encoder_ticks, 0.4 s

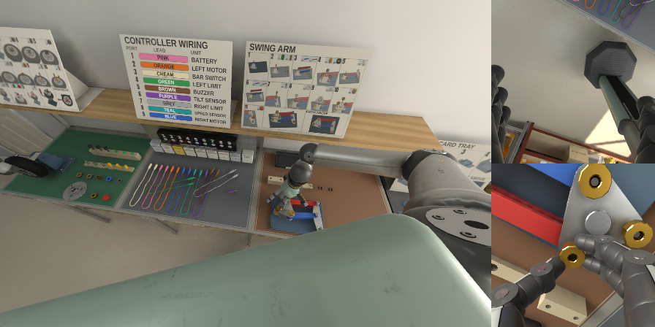R joints 46 57 -80 108 -69 -30 29, 379 -281 889, 0 0 -100, -26 97 0, 15, tips 0 -17 144, 23 11 146, 0 16 146, -23 99 133. L joints 9 139 5 117 -77 50 -149, 361 428 1402, 0 0 -100, 0 -100 0, 126, tips 0 76 145, 23 -74 147, 0 -74 147, -23 -74 147. Torso joints 922. Base. Head -13 56. Camera 123 -16 1637, 54 -13 -83, -22 -97 0
2573,2691,1136,3281,1259,1701,2378,15,0,-17,144,23,11,146,0,16,146,-23,99,133,2154,3627,2110,3382,1170,2613,358,126,0,76,145,23,-74,147,0,-74,147,-23,-74,147,922,0,0,2048,1900,2684

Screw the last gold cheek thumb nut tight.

2527,2697,1195,3277,1242,1693,2910,0,0,8,131,23,-7,137,0,-5,137,-23,89,140,2154,3626,2109,3384,1170,2611,360,126,0,76,145,23,-74,147,0,-74,147,-23,-74,147,923,0,0,2048,1901,2684
